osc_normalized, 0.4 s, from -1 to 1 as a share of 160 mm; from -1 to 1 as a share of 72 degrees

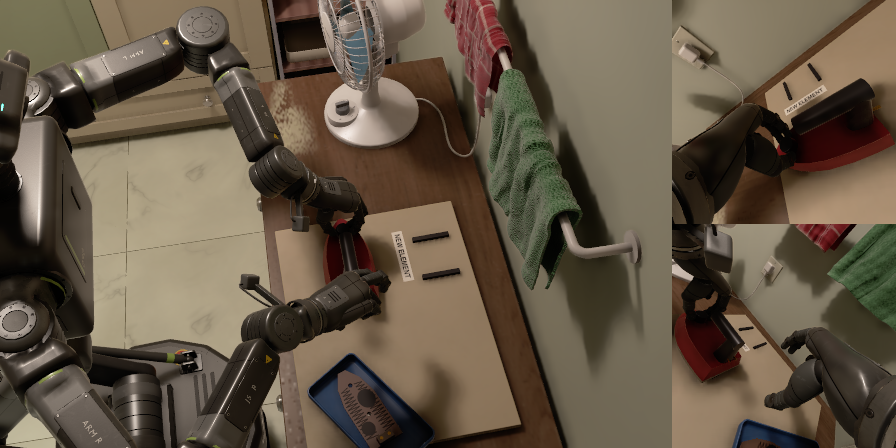R 512 -169 158, 34 18 -92, 82 43 38, 80, tips 15 -1 125, 24 94 125, 6 94 125, -10 40 66, -22 39 59. L 520 48 74, -1 1 -100, -100 -7 1, 20, tips 15 -29 124, 24 -64 125, 6 -64 124, -10 -40 60, -21 -40 54. Camera 421 -836 1343, 6 58 -82, 98 -19 -6

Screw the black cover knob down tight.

[0.000, 0.002, 0.000, 0.000, 0.000, 0.000, -0.66, 0.000, 0.000, 0.000, 0.000, 0.000, 0.000, 0.000, 0.000, 0.000, 0.000, 0.000, 0.000, 0.000, 0.000, 0.000, -0.004, 0.003, -0.008, -0.003, 0.000, -0.531, 0.89, 0.000, 0.000, 0.000, 0.000, 0.000, 0.000, 0.000, 0.000, 0.000, 0.000, 0.000, 0.000, -0.002, -0.005, -0.006]
